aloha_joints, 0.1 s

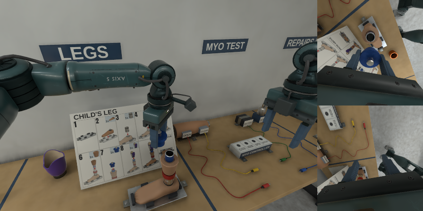R joints 106 45 -92 87 -78 101 100, 499 -251 306, -1 0 -100, -84 -54 1, 64. L joints 107 24 -101 89 -74 88 -42, 480 85 257, -1 2 -100, -96 26 1, 50. Torso joints 395. Base. Camera 119 16 571, 87 17 -47, 19 -98 0
[1.876, 0.427, -1.754, 1.560, -1.298, 1.544, -0.737, 0.45, 1.859, 0.791, -1.599, 1.523, -1.369, 1.768, 1.747, 0.58, 0.395, 0.000, 0.000, 0.000]

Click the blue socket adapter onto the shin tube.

[1.848, 0.407, -1.764, 1.550, -1.323, 1.513, -0.727, 0.36, 1.858, 0.792, -1.598, 1.524, -1.368, 1.768, 1.747, 0.58, 0.396, 0.000, 0.000, 0.000]
